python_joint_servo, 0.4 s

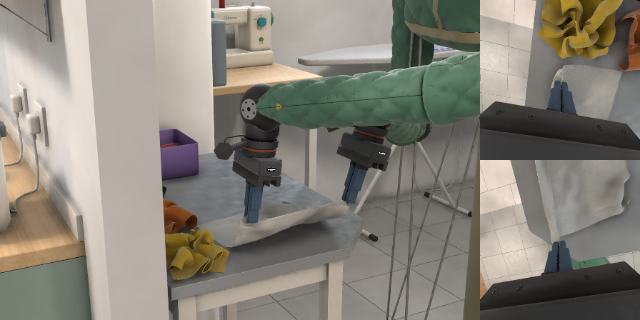R joints 1 -5 -54 109 -16 -99 40, 453 228 70, 31 6 -95, 17 -99 0, 2. L joints 47 52 -76 108 51 -76 67, 674 267 70, 13 2 -99, 17 -99 0, 2. Torso joints 892. Base. Camera 1019 1442 560, -25 -92 -30, -96 27 -2
right.servo_j([0.010, -0.089, -0.938, 1.904, -0.271, -1.730, 0.690])
right.gripper.move(0.002)
left.servo_j([0.821, 0.900, -1.328, 1.880, 0.895, -1.319, 1.178])
left.gripper.move(0.002)
torso.move(0.892)
base.move(0.000, 0.000, 0.000)

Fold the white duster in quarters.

right.servo_j([0.010, -0.081, -0.933, 1.928, -0.260, -1.737, 0.677])
right.gripper.move(0.000)
left.servo_j([0.827, 0.893, -1.324, 1.887, 0.892, -1.332, 1.189])
left.gripper.move(0.000)
